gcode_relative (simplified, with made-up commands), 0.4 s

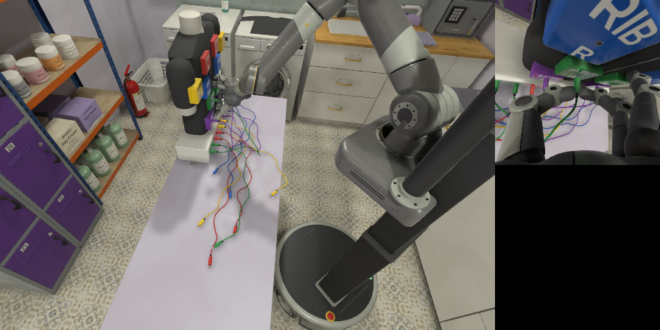R 713 236 229, 72 14 -68, 62 -57 54, 3, tips 0 -15 159, 30 95 176, 0 12 161, -30 94 176. Base. Camera -99 689 887, 51 -39 -76, -58 -81 3

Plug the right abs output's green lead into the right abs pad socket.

G91 G1 X0.0 Y0.0 Z0.0 A0.0 B0.0 C0.0 S11.3
M100 (thumb) 0.0 -15.6 6.8
M100 (middle) 0.0 21.9 10.2
